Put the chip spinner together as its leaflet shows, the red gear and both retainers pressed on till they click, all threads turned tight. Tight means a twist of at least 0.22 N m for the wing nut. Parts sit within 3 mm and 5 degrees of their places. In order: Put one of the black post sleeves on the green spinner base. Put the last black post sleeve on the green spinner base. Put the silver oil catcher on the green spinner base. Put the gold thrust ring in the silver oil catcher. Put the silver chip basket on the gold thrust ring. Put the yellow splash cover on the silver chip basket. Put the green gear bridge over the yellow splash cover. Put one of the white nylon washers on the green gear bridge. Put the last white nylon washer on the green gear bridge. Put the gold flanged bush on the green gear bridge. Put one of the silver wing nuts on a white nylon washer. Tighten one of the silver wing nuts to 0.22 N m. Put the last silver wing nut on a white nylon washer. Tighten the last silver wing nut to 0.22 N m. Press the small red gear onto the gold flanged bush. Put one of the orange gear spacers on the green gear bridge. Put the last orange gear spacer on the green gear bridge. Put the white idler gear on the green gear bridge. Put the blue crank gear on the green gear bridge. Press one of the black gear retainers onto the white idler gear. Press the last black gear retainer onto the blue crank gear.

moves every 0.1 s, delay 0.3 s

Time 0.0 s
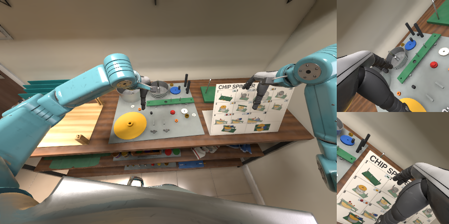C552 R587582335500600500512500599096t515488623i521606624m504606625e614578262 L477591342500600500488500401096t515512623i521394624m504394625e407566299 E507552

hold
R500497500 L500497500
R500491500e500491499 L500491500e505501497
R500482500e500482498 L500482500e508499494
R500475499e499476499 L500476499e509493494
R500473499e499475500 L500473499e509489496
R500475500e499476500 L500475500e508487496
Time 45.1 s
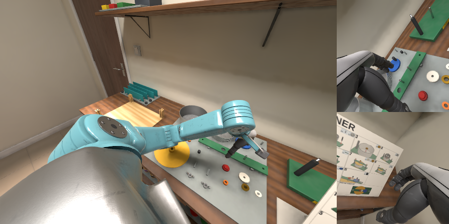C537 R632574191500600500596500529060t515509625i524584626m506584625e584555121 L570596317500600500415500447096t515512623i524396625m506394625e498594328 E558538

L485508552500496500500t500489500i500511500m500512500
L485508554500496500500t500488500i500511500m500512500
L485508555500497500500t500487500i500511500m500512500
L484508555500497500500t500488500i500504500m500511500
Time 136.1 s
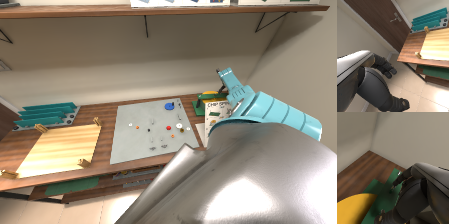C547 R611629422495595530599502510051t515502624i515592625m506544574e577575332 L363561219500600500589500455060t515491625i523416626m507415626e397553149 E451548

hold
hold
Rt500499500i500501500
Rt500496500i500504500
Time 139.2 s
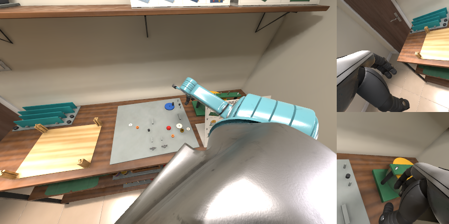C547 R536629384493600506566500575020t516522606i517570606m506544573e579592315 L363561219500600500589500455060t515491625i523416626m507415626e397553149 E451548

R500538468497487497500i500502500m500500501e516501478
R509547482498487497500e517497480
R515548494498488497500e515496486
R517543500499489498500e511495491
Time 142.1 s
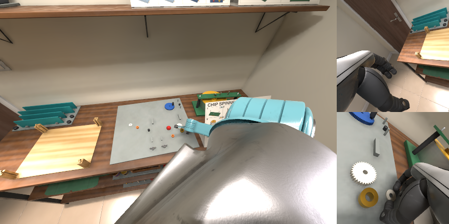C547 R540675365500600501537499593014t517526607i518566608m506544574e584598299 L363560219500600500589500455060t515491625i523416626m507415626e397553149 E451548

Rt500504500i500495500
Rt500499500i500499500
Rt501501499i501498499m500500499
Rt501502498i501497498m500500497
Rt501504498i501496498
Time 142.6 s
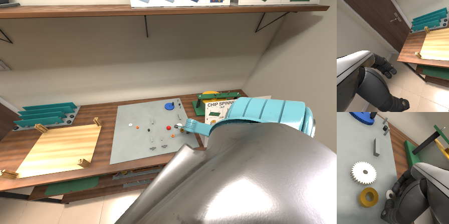C547 R540674365500600501537499593009t517528607i518562608m506544574e584598299 L363560219500600500589500455060t515491625i523416626m507415626e397553149 E451548

Rm500500497
Rm500500497
Rm500500497
Rt499502499m500500497
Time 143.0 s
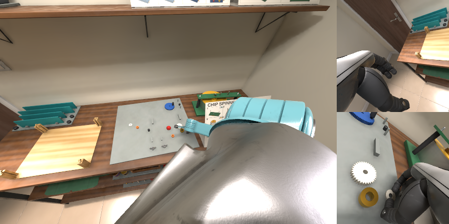C547 R540674365500600501537500593009t518529606i518562608m506544571e584598299 L363560219500600500589500455060t515491625i523416626m507415626e397553149 E451548

hold
R500500500m500500497
R500499500
R497493500e503496504
R492484499500499500500m500501498
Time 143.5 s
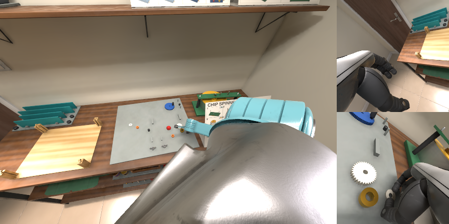C547 R540674365500600501537500593009t518530607i518562608m506544567e584598299 L363560219500600500589500455060t515491625i523416626m507415626e397553149 E451548

R485473501500497500500
R476465504500496500500
R471461513500495500500
R471463525499494500500
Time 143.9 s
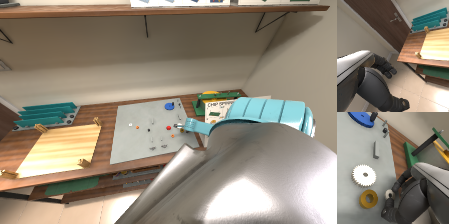C547 R537670364500600500536500593009t518530607i518562608m506544565e585596301 L363560219500600500589500455060t515491625i523416626m507415626e397553149 E451548

R475467537499494500500e484493533
R481474546500494500500e482491534
R489477550500494500500
R498478552500494500500
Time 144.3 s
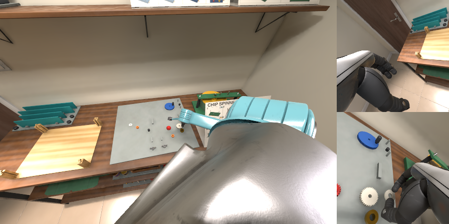C547 R526655372500600500528500596009t518530607i518562608m506545564e580594311 L363560219500600500589500455060t515491625i523416626m507415626e397553149 E451548

R511477549500494500500
R525478544500494500500
R538479535500494501500
R546481526501494501500
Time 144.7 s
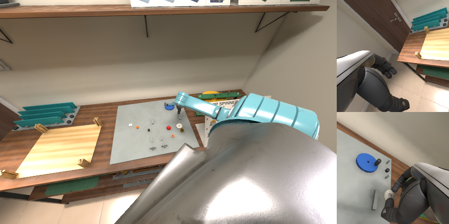C547 R523645392500600500520500598009t518530607i518562608m506545564e575589323 L363560219500600500589500455060t515491625i523416626m507415626e397553149 E451548

R551483520501494500500
R553484517500494500500
R550487518500495500500e521474499
R545493519501495500500
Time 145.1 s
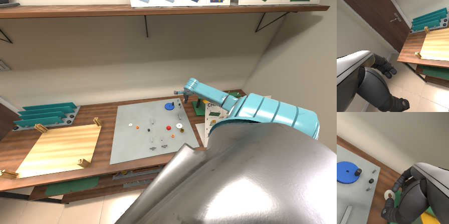C547 R539637406500600500511500599009t518530607i518562608m506545564e584578325 L363560219500600500589500455060t515491625i523416626m507415626e397553149 E451548

R536499520
R526505518500498499500
R515506514
hold
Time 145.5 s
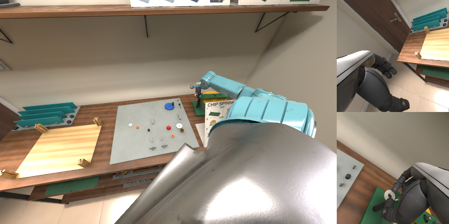C547 R559632414500600500503500600009t518530607i518562608m506545564e590570325 L363560219500600500589500455060t515491625i523416626m507415626e397553149 E451548

hold
R500500500
hold
R500500500
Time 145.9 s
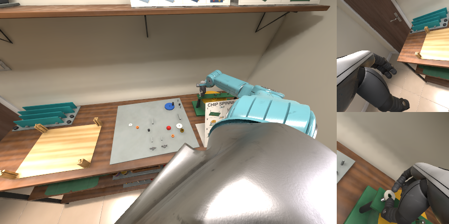C547 R564634418500600500502500600009t518530607i518562608m506545564e588569327 L363560219500600500589500455060t515491625i523416626m507415626e397553149 E451548

hold
R500501500
R500506500500500501500
R500511500
R500512500
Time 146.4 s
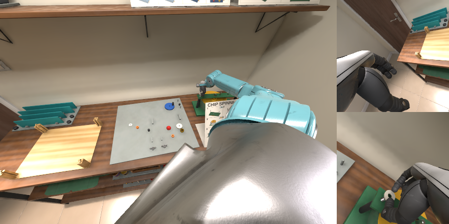C547 R564634418500600500502500600009t518530607i518562608m506545564e588570327 L363560219500600500589500455060t515491625i523416626m507415626e397553149 E451548

R500510500
R499507500
R500506500
R500505500
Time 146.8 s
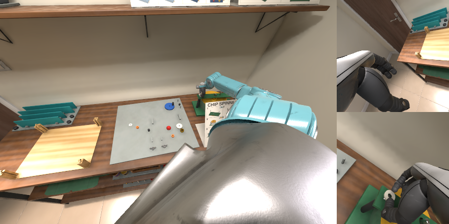C547 R564638418500600500502500600009t518530607i518562608m506545564e586572327 L363560219500600500589500455060t515491625i523416626m507415626e397553149 E451548

R500505500
hold
hold
hold
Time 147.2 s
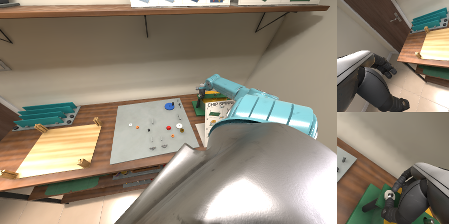C547 R564640418500600500502500600009t518530607i518562608m506545564e586573327 L363560219500600500589500455060t515491625i523416626m507415626e397553149 E451548

Rt499501499i500497499
R500501500t500500501i500500501
Rt500499500i500501500
Rt500498500i500502500
Rt500497500i500503500
Rt500496500i500504500
R500500500t500498500i500504500m500500502
hold
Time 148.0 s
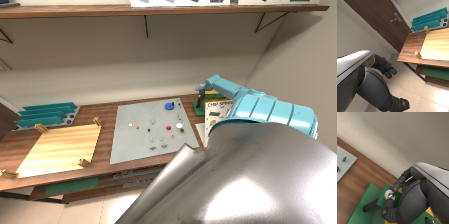C547 R564641418500600500502500600011t518529607i518563608m506545564e585573327 L363560219500600500589500455060t515491625i523416626m507415626e397553149 E451548

Rm500499503
hold
hold
R496491498
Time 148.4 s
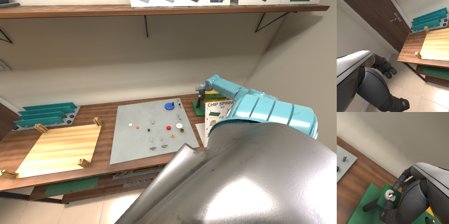C547 R564641418500600500502500600015t518526607i518567608m506545566e585573327 L363560219500600500589500455060t515491625i523416626m507415626e397553149 E451548

R490484496500498500500t499498500i499503500m500500501
R481484492500497500500t499496500i499505500m500500504
R474490489500496500500m500500505
R475495489m500500505
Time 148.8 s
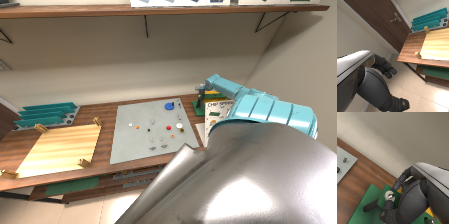C547 R562638417500600500501500600015t517526607i518568608m506544567e587572327 L363560219500600500589500455060t515491625i523416626m507415626e397553149 E451548

R480498492500498500500
R488500496m500500502
hold
hold
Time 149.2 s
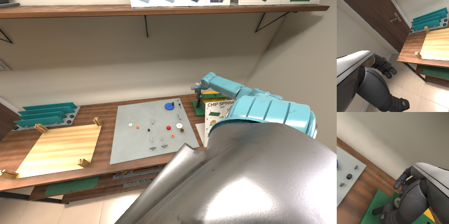C547 R553635413500600500497500600021t517522607i517572608m506544573e588572326 L363560219500600500589500455060t515491625i523416626m507415626e397553149 E451548

hold
B500501504
B500503514
R500499499 B500505527
B500508541
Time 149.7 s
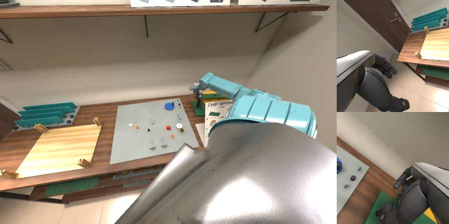C547 R552635413500600500497500600021t517522607i517572608m506544574e587572326 L363560219500600500589500455060t515491625i523416626m507415626e397553149 E451548

B499511553
B499513562
B499514568
R500500500 B499515572
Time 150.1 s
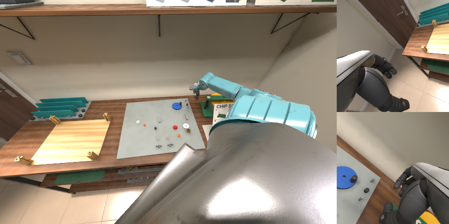C547 R552635413500600500497500600021t517522607i517572608m506544574e588572325 L363560219500600500589500455060t515491625i523416626m507415626e397553148 E451548

B499515573
B500514570
B500513564
B499511555
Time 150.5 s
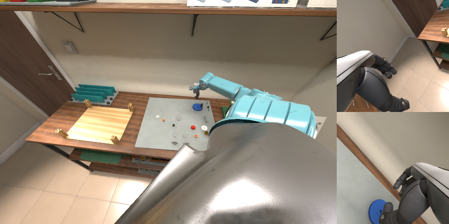C547 R552635413500600500497500600021t517522607i517572608m506544574e588572326 L363560219500600500589500455060t515491625i523416626m507415626e397553149 E451548

B499509544
B500506532
B500504518
hold
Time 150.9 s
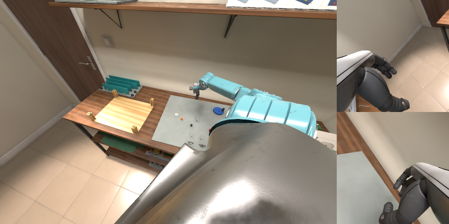C547 R552635413500600500497500600021t517522607i517572608m506544574e588572326 L363560219500600500589500455060t515491625i523416626m507415626e397553149 E451548

hold
hold
hold
hold
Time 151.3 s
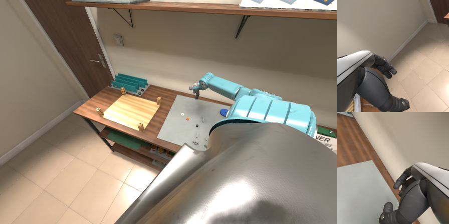C547 R552635413500600500497500600021t517522607i517572608m506544574e588572326 L363560219500600500589500455060t515491625i523416626m507415626e397553149 E451548

R493507496500499500500
R487516492500498500500
R482524489500497500500
R478527487500496500500
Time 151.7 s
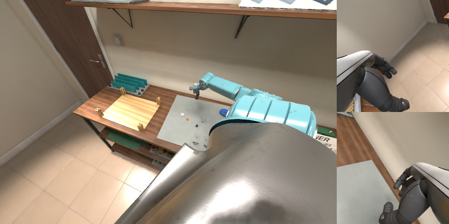C547 R551636413500600500497500600021t517522607i517572608m506544574e587573326 L363560219500600500589500455060t515491625i523416626m507415626e397553149 E451548

R475531485500495500500
R474531484500495500500
R476529485500496500500
R478526487500497500500
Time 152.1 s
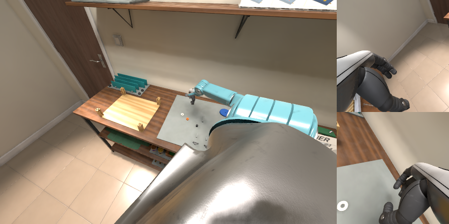C547 R542647407500600500491500600021t517522607i517572608m506544574e583580324 L363560219500600500589500455060t515491625i523416626m507415626e397553149 E451548

R483521490
R487515492
R493508495
hold
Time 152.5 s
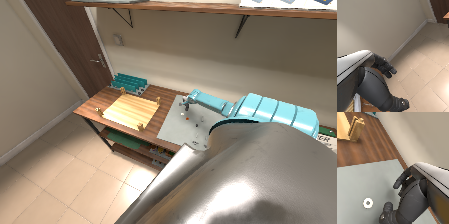C547 R533658402500600500487500599021t517522607i517572608m506544574e578588321 L363560219500600500589500455060t515491625i523416626m507415626e397553149 E451548

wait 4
R501500500
hold
R501500501
hold
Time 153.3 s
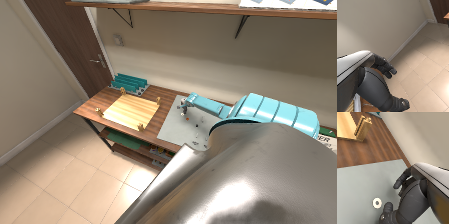C547 R531660400500600500487500599021t517522607i517572608m506544574e577589320 L363560219500600500589500455060t515491625i523416626m507415626e397553149 E451548

hold
R500515499
R500528499
R500530498
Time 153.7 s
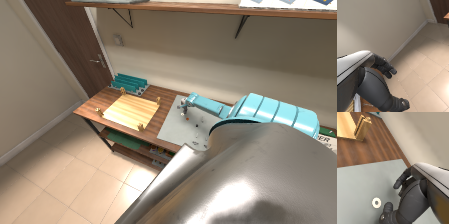C547 R532660401500600500487500599021t517522607i517572608m506544574e577589321 L363560219500600500589500455060t515491625i523416626m507415626e397553149 E451548

R500522500
R500516500
R500512499
R500509500
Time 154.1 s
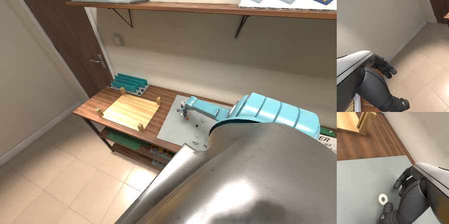C547 R532669400500600500487500599021t517522607i517573608m506544574e571594320 L363560219500600500589500455060t515491625i523416626m507415626e397553149 E451548

R500506500
R500503500
Ri499500500
Rt501503500i500497500
